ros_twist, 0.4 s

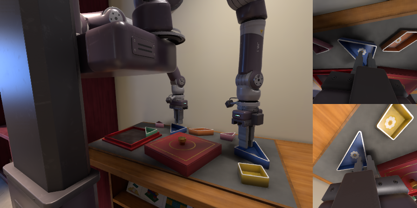R 315 -384 68, 0 0 -100, -85 53 0, 16. L 479 -51 71, 0 0 -100, -33 -95 0, 16. Base. Camera -289 -400 300, 83 53 -15, 54 -84 -4

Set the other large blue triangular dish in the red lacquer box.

right_twist: {linear: {x: 0.000, y: 0.000, z: 0.000}, angular: {x: 0.00, y: 0.00, z: 0.00}}
right_gripper: {position: 0.016}
left_twist: {linear: {x: -0.013, y: -0.017, z: 0.000}, angular: {x: 0.00, y: 0.00, z: 0.00}}
left_gripper: {position: 0.016}
cmd_vel: {linear: {x: 0.000, y: 0.000}, angular: {z: 0.000}}
